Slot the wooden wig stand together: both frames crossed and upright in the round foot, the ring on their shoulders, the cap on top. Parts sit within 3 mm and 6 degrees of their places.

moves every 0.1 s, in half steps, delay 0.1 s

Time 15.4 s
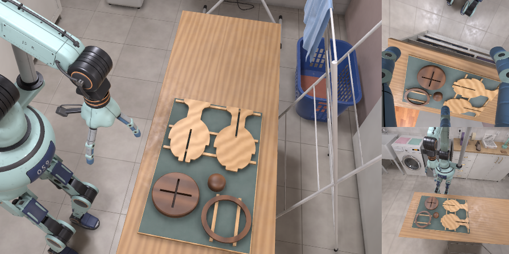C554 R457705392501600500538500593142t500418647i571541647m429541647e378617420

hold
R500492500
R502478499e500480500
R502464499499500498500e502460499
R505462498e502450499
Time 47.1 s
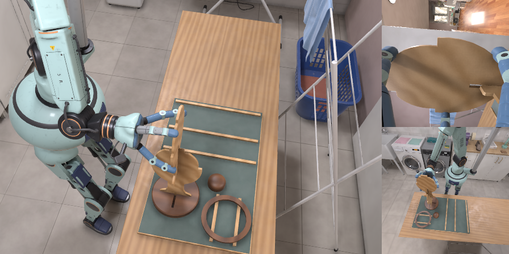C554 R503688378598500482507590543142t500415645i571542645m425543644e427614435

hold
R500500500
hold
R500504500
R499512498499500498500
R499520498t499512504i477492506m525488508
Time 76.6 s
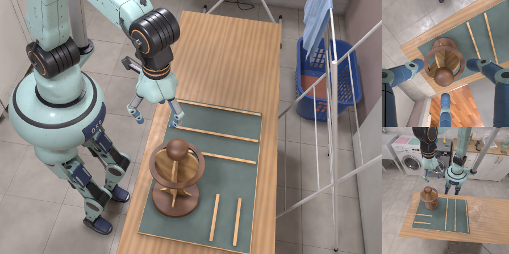C554 R492678391501600500592499539074t500455647i539523646m461523646e427610450

hold
hold
R500500500
hold
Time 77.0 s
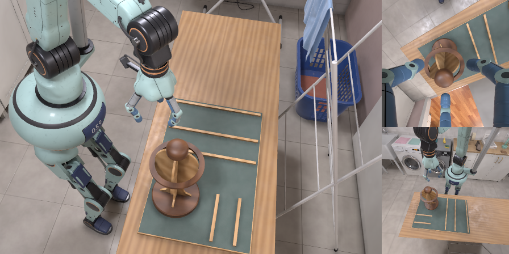C554 R491678392501600500592499539074t500455647i539523646m461523646e426610451

hold
hold
hold
hold
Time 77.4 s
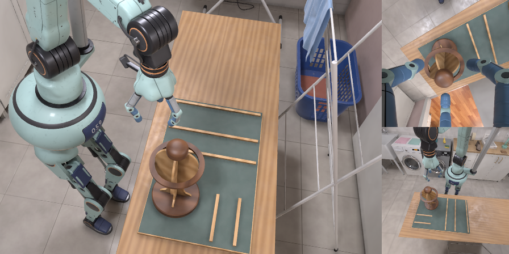C554 R491678392501600500592499539074t500455647i539523646m461523646e426610451

hold
hold
hold
hold
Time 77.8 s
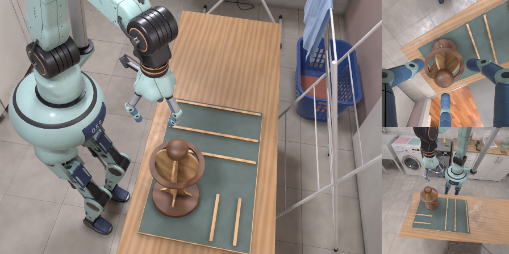C554 R491678392501600500592499539074t500455647i539523646m461523646e426610451

done
